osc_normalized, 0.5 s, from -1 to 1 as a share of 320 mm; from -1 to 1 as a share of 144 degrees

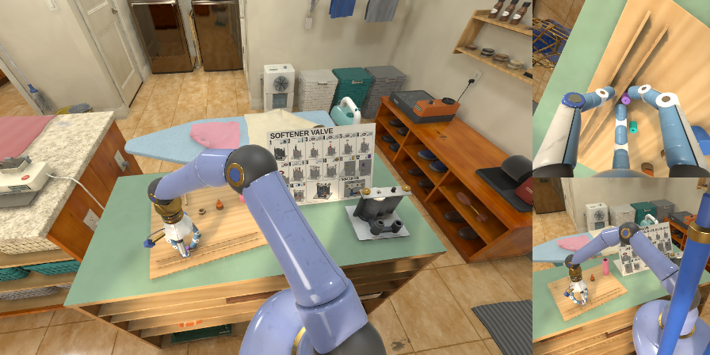R 417 355 29, -17 -3 -98, 97 18 -18, 24, tips 0 -19 147, 17 10 146, -18 10 146. Base. Camera 20 141 750, 69 -9 -72, -13 -99 0

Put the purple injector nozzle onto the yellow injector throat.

[0.000, 0.000, 0.000, 0.000, 0.000, 0.000, 0.84, 0.000, 0.007, 0.000, -0.004, -0.001, 0.000, 0.004, -0.001, 0.000, 0.000, 0.000, 0.000]
